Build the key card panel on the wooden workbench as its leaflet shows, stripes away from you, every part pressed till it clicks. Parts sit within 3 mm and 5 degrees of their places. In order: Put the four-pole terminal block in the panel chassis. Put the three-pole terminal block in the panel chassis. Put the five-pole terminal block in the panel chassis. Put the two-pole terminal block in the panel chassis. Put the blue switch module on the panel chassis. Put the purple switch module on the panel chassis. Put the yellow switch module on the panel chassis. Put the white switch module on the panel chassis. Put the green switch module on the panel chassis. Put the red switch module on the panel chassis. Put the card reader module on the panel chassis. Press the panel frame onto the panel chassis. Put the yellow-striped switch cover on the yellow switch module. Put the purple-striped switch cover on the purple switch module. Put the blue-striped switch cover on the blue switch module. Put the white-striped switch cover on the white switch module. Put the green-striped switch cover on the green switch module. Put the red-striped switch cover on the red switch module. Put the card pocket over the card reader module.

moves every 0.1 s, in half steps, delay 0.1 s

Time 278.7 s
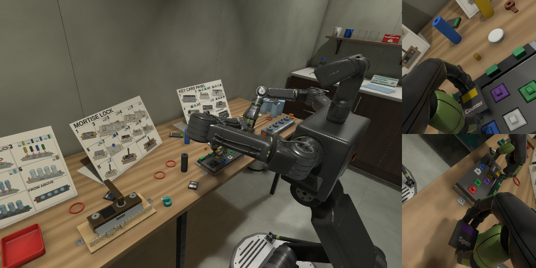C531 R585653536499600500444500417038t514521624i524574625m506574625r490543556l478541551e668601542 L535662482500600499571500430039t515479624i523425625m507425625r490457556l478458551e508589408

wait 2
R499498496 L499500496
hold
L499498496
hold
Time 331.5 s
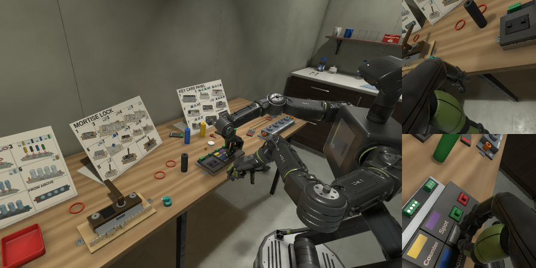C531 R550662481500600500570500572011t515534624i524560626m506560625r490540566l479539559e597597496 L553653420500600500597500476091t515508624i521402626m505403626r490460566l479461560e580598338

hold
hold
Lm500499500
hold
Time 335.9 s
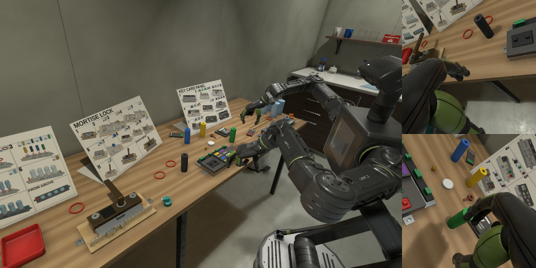C531 R580638528500600500403500524053t515513624i524581626m506581625r490540566l479539559e671586560 L552638421500600500597500475096t515511623i524395624m506394625r490460566l479461560e579591338

B513510473
B517513465
R497498496 B521515457
B525518449
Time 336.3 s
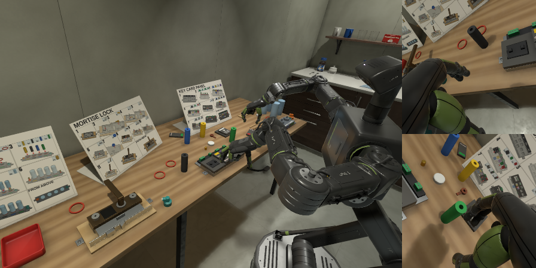C531 R582638534500600500406500534053t515513624i524581626m506581625r490540566l479539559e676586556 L544638430500600500594500465096t515511623i524395624m506394625r490460566l479461560e562591345

B528520443
B532522436
B534523431
B536525427
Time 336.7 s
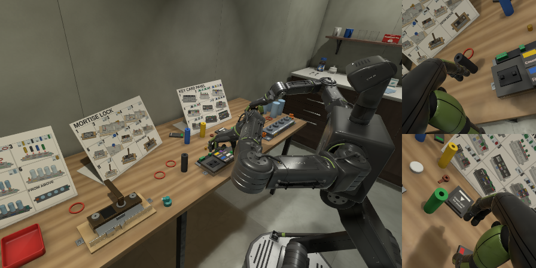C531 R589638544500600500415500552053t515513624i524581626m506581625r490540566l479539559e685586548 L531638450500600500585500448096t515511623i524395624m506394625r490460566l479461560e532591363

B538526425
B540527421
B540527419
B539527420
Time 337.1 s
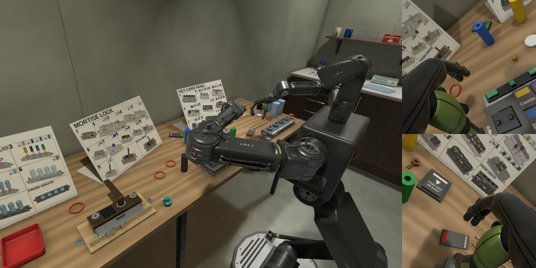C531 R599638554500600500429500571053t515513624i524581626m506581625r490540566l479539559e694586535 L520638477500600500570500429096t515511623i524395624m506394625r490460566l479461560e501591392

B539526422
B538526423
B536525427
B535524430
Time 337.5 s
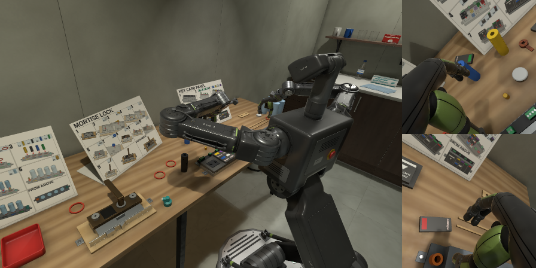C531 R612638561501600500448500586053t515513624i524581626m506581625r490540566l479539559e699586520 L517638505500600500551500414096t515511623i524395624m506394625r490460566l479461560e478591427

B532522436
B529520441
B525518448
B522516455
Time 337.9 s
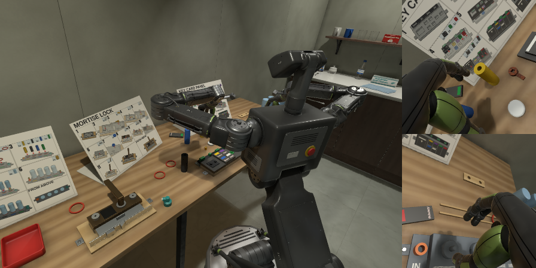C531 R623638565501600500465500594053t515513624i524581626m506581625r490540566l479539559e701586508 L519638527500600500535500406096t515511623i524395624m506394625r490460566l479461560e466591457

B518513463
B514510471
B509507480
B505504489
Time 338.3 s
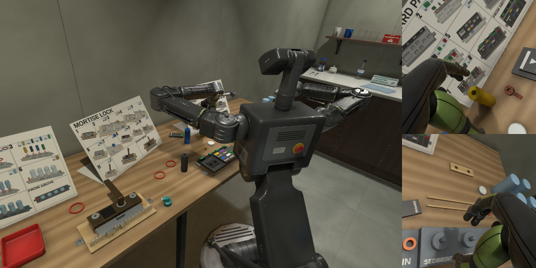C531 R628638566501600500474500596053t515513624i524581626m506581625r490540566l479539559e701586502 L522638538500600500526500403096t515511623i524395624m506394625r490460566l479461560e463591473

hold
hold
hold
hold
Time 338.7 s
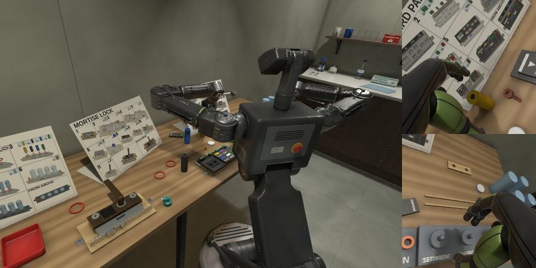C531 R629638566500600500474500597053t515513624i524581626m506581625r490540566l479539559e701586502 L522638538500600500525500403096t515511623i524395624m506394625r490460566l479461560e462591474

hold
R484504499500490500500 L485502499500512500500
R467512499500476500500 L471506498500528500500
R447522499500462500500 L453510499500542500500
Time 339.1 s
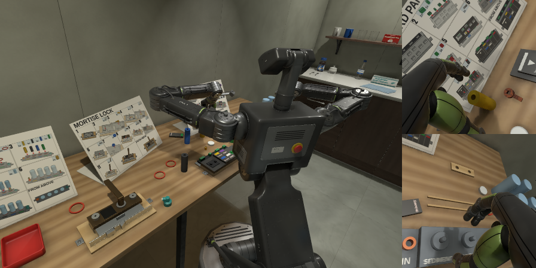C531 R626640566500600500466501594053t515513624i524581626m506581625r490540566l479539559e700586504 L519639538499600500515500401096t515511623i524395624m506394625r490460566l479461560e460592470

R433528501502452500500 L443516499500554500500
R427532501502448502500 L436518499500560498500
R425534501500446502500 L434518499500562500500
R423538503500442502500e449494551 L434518499500562500500
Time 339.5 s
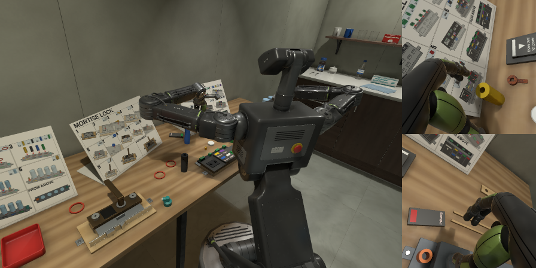C531 R610647567501600500433501574053t515513624i524581626m506581625r490540566l479539559e692585513 L506643539499600499472499404096t515511623i524395624m506394625r490460566l479461560e453597456

R425542503500444502500 L435518501502562500500
R437548503500454502500 L437520501502562502500
R455550501500466502500 L439526500502564502500
R477544498502482502500 L442534497502564500500
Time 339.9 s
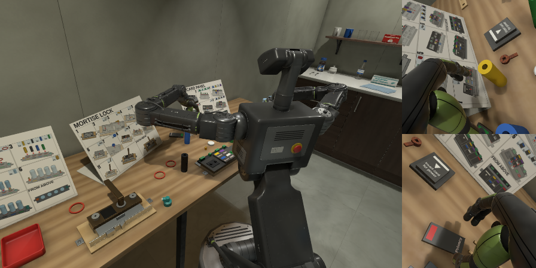C531 R596658568500600499411501545053t515513624i524581626m506581625r490540566l479539559e682588523 L491648539499600500431499428096t515511623i524395624m506395625r490460566l479461560e452601452

R493534497502494502500 L444538497502562500500e508516531
R502518498 L444540497502564500500
R502504500500500500500 L445540499502562500500
R502498500 L448538506500558500500
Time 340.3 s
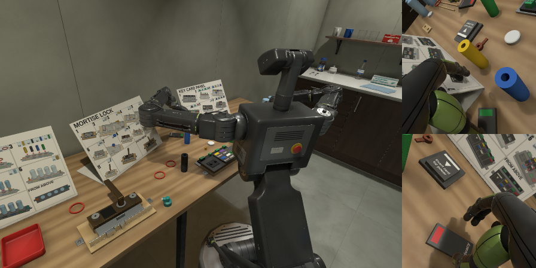C531 R595663568500600500410500543053t515513624i524581626m506581625r490540566l479539559e680590524 L479657539501600501405501467096t515511623i524395624m506395625r490460566l479461560e455605460

R502498498 L456532515500552502500
L471526518498540502500
L487518517498528502500
L496508509499514504500
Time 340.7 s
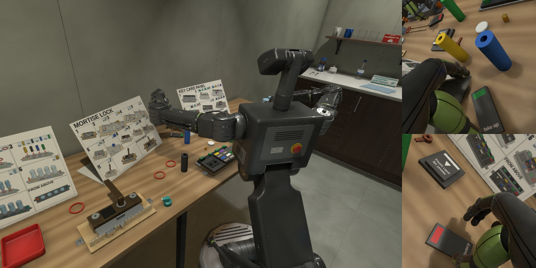C531 R595663568500600500410500543053t515513624i524581626m506581625r490540566l479539559e681590524 L472664543501600500400501498096t515511623i524395624m506395625r490460566l479461560e463609475

hold
hold
hold
hold
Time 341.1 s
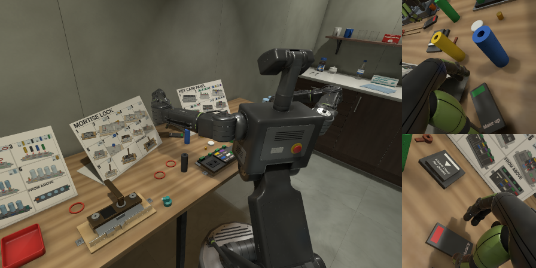C531 R595663568500600500410500543053t515513624i524581626m506581625r490540566l479539559e681590524 L471664543500600500400500500096t515511623i524395624m506395625r490460566l479461560e463609476

hold
R502498500 L504498499
R502498500 L504498501
hold
hold
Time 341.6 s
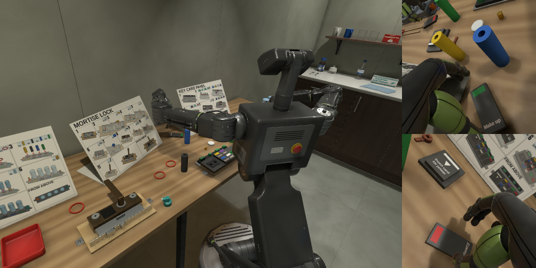C531 R595663568500600500410500543053t515513624i524581626m506581625r490540566l479539559e681590524 L472664544500600500400500500096t515511623i524395624m506395625r490460566l479461560e464609476

hold
R502510498 L502508498
R504524497e493502506 L504520497502502500500
R504532497e489508508 L506530499
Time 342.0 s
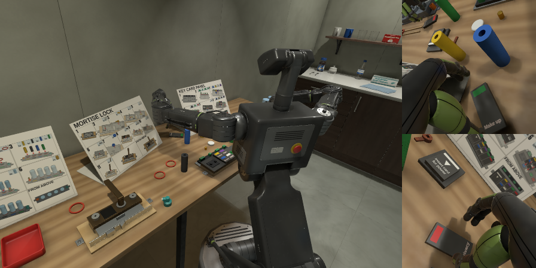C531 R595665568500600500410500543053t515513624i524581626m506581625r490540566l479539559e680591525 L472666543500600500400500500096t515511623i524395624m506395625r490460566l479461560e464610476

R502534500500502500500 L504534499
R502534498 L502534498
R502530498 L502526498
R502522498 L502520498
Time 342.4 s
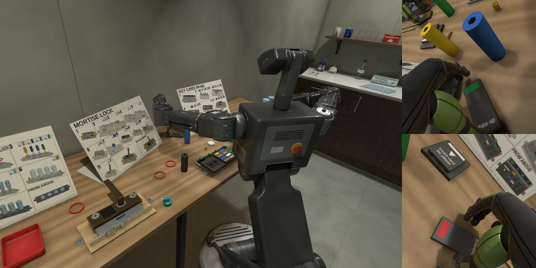C531 R595673568500600500410500544053t515513624i524581626m506581625r490540566l479539559e679594526 L472673544500600500400500501096t515511623i524395624m506395625r490460566l479461560e465613477

R502514498 L502512500
hold
L502500498
Rt500507500i500494500m500494500 Lt500493501i500507501m500506500
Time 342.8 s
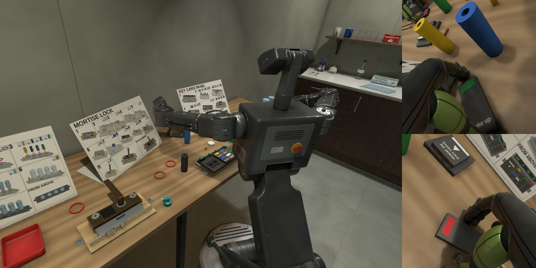C531 R595675568500600500410500544053t515513624i524580626m506580625r490540566l479539559e679595526 L473676544500600501400500501096t515511623i524395624m506395625r490460566l479461560e465614477

Rt500503500i500499500m500499500 Lt500488501i500508501m500512500
Rt501510499i499495499m500496499r500500499l500500499 Lt500493501i500507501
R502500498t501516497i499492498m500493498r500500497l500500497 Lt500499500m500506500
Rt501521496i499489498m500490498 Lt501499502m500502501
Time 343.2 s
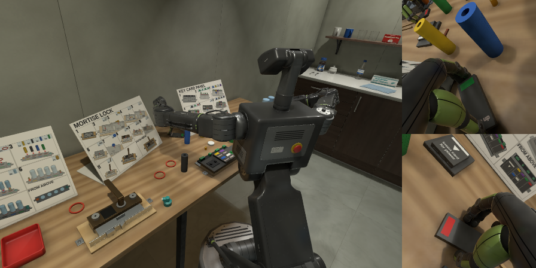C531 R595675568500600500410500544041t515520624i523576625m506577625r490540565l479539559e679595526 L473676544500600501400500501089t515506624i524402625m506402625r490460566l479461560e465614477

Rt501517496i499490499m500491498r500500497 Lt500489503i500506501m500505501r500499498l500499498
Rt501517496i499489499m499490498r500500497l501501498 Lt500480503i500510501m500509500r500500497l501500497
Rt501518496l501501498 Lt500478503i499511501m500511500r500500497l501500497
Rr500500497l501501498 Lt501480502r500500497l501499497
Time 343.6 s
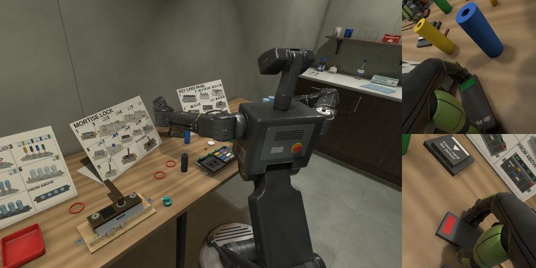C531 R595675568500600500410500544036t515523624i523574625m506574624r490540561l479540555e679595526 L473676544500600501400500501085t514503625i524403625m506403625r490460563l479461557e465614477

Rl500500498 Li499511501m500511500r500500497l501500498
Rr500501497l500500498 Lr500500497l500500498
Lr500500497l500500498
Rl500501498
